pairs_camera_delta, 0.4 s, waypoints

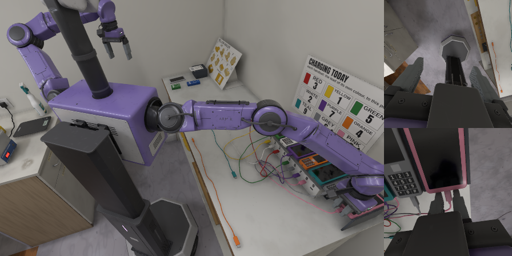R 532 289 679, 9 73 67, 30 63 -72, 21. L -353 -354 935, 9 73 67, 94 16 -29, 94. Base. Camera 828, -9 -73 -67

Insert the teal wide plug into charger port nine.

R: position x=-8 y=-7 z=-9 grip=-1 | L: position x=+0 y=+0 z=+0 | base forward=+0 left=+0 turn_left=+0.0
